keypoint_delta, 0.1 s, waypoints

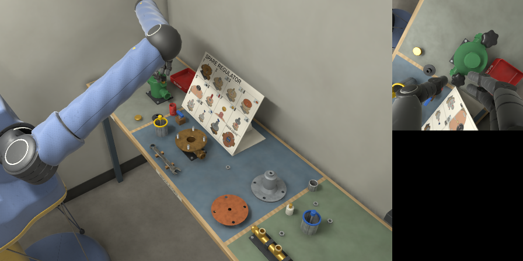R -191 1068 1543, 0 100 0, 39 0 92, 42, tips 0 -33 177, 15 31 178, -15 31 178. Base. Camera 1233, -2 68 73, 100 2 0

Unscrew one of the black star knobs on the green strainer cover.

R500504500496499496503499503t500500500i500500500m500501500 B500500500
